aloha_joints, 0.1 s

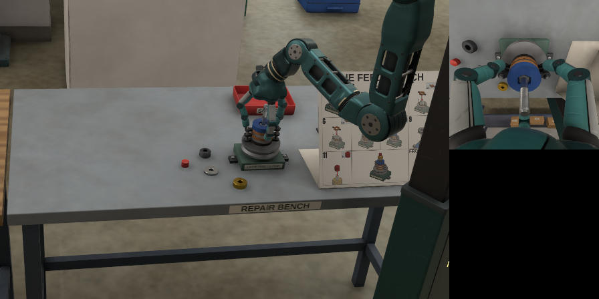R joints 1 -7 120 17 -78 155, 391 24 107, -1 0 -100, -91 -42 1, 74, tips 0 -46 152, 39 23 153, -39 22 153. Torso joints 825. Base. Camera -626 1405 1087, 54 -66 -53, -73 -68 9
[0.024, -0.117, 2.097, 0.298, -1.354, 2.712, 0.50, 0.000, -0.046, 0.152, 0.039, 0.023, 0.153, -0.039, 0.022, 0.153, 0.825, 0.000, 0.000, 0.000]

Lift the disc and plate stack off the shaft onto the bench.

[0.024, -0.135, 2.040, 0.304, -1.276, 2.687, 0.50, 0.000, -0.046, 0.152, 0.040, 0.022, 0.153, -0.039, 0.023, 0.153, 0.825, 0.000, 0.000, 0.000]
